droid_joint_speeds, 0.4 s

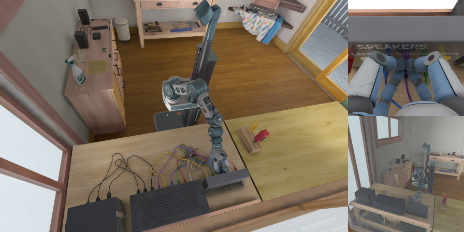R joints -69 -46 44 86 19 4 151, -44 767 87, 1 76 -65, 70 -47 -53, 8, tips 0 -10 153, 8 0 152, 0 16 155, -16 0 155. Torso joints 556. Base. Camera 362 961 1083, -18 -54 -82, -97 23 7

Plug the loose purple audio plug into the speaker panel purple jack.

[-0.01, 0.04, 0.04, -0.06, -0.02, 0.02, -0.02, 0.92, 0.000, -0.027, 0.011, 0.039, 0.000, 0.019, 0.000, 0.036, 0.018, -0.038, 0.000, 0.020, 0.000, 0.000, 0.000, 0.000]
